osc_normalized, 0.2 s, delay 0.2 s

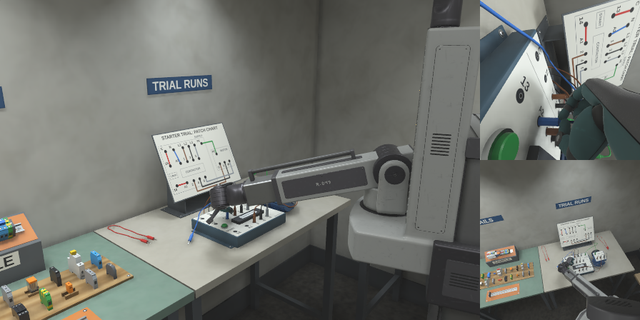R 637 -72 72, -22 -67 -71, 85 -49 20, 0, tips 13 44 99, 20 53 102, 7 33 73, -8 29 65, -18 31 59. Base. Camera -13 1204 667, 41 -87 -26, -91 -42 -1

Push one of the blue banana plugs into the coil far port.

[0.013, 0.010, 0.067, 0.000, 0.000, 0.000, 0.99, -0.007, -0.092, 0.052, -0.018, 0.100, 0.063, 0.000, 0.007, 0.053, -0.004, 0.006, 0.039, 0.001, -0.011, 0.026, 0.000, 0.000, 0.000]
